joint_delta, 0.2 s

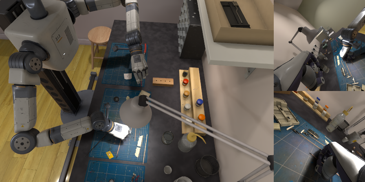R joints 11 55 -29 111 33 -58 35, 505 -307 -2, 0 0 -100, 100 9 0, 0, tips 18 38 105, 20 52 106, 6 43 69, -10 40 62, -21 39 56. L joints 97 27 -101 102 71 -21 18, 550 -102 248, 26 -35 -90, -28 87 -41, 6, tips 17 -30 107, 18 -58 108, 6 -44 67, -9 -42 60, -21 -40 54. Torso joints 660. Base. Camera 657 -608 958, -12 53 -84, 97 23 0

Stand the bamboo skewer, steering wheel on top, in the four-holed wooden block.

R500500499498501500498500t500505498i500496499m500500497r500500497l500500499 L500499500499501500499494t500498497i501507496m500500500r500500500l500500500
